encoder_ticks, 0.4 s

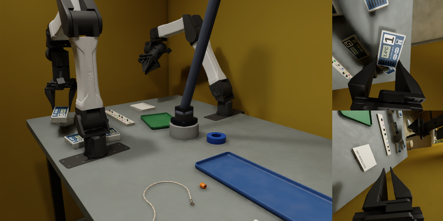R joints 3 32 71 83 37 4, 403 -145 166, -10 80 -60, 11 61 79, 14. L joints 6 0 111 64 91 -24, 314 295 88, 9 1 -100, 49 87 6, 50. Camera -649 635 346, 73 -63 -27, -65 -76 -1
2080,2409,2854,2991,2468,2091,14,2115,2053,3312,2771,3087,1777,50

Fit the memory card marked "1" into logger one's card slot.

2080,2409,2854,2991,2468,2091,14,2017,2177,3302,2782,3095,1886,40
